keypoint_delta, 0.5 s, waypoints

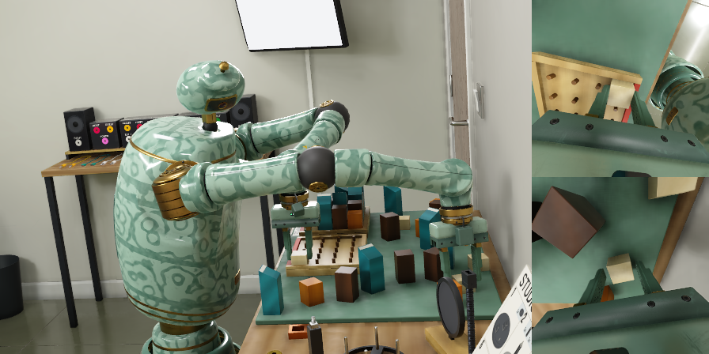R 359 596 1456, 2 99 -12, 99 0 12, 54. L 23 580 1655, 0 100 -1, -99 0 17, 37. Base. Camera 638, -2 23 97, 99 10 0

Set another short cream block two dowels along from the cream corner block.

R501501499552499507449499494 L500500499478501506521501498 B500500500
